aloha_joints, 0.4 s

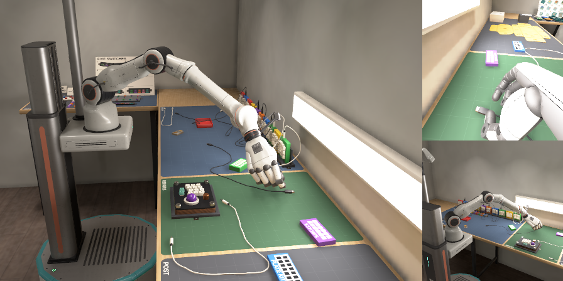R joints 32 59 64 131 -34 -45, 767 -521 34, 50 -10 -86, -20 -98 -1, 12, tips 24 42 155, 25 91 157, 9 61 106, -14 57 94, -30 56 85. Torso joints 498. Base. Camera 350 -1707 659, 12 93 -35, 99 -13 1
[0.553, 1.022, 1.121, 2.282, -0.600, -0.793, 0.09, 0.024, 0.042, 0.155, 0.025, 0.091, 0.157, 0.009, 0.061, 0.106, -0.014, 0.057, 0.094, -0.030, 0.056, 0.085, 0.498, 0.000, 0.000, 0.000]

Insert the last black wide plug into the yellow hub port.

[0.542, 1.124, 1.015, 2.267, -0.602, -0.779, 0.09, 0.024, 0.042, 0.155, 0.024, 0.091, 0.157, 0.009, 0.062, 0.106, -0.014, 0.057, 0.094, -0.030, 0.056, 0.085, 0.498, 0.000, 0.000, 0.000]
